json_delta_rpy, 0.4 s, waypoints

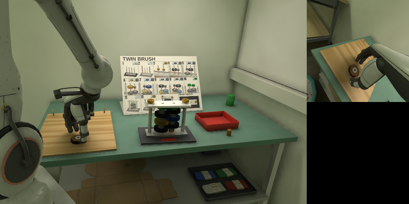R 357 292 46, 0 1 -100, 12 99 1, 73, tips 22 20 176, 34 113 177, 9 114 178, -14 57 94, -30 56 84. Base. Camera 8 -399 459, 69 63 -36, 69 -72 5

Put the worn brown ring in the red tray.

{"arm": {"position": {"x": -0.5, "y": -0.4, "z": -13.1}, "rotation": {"roll": 0.4, "pitch": -0.1, "yaw": -0.4}, "grip": 0.44, "thumb": {"thumb_x": 0.6, "thumb_y": 13.7, "thumb_z": -0.9}, "index": {"index_x": -0.5, "index_y": -7.8, "index_z": -0.1}, "middle": {"middle_x": -0.4, "middle_y": -7.0, "middle_z": -0.5}, "ring": {"ring_x": -0.6, "ring_y": 0.5, "ring_z": -1.9}, "little": {"little_x": 0.8, "little_y": 0.0, "little_z": -1.3}}, "base": {"forward": 0.2, "left": -0.1, "turn_left": 0.0}}
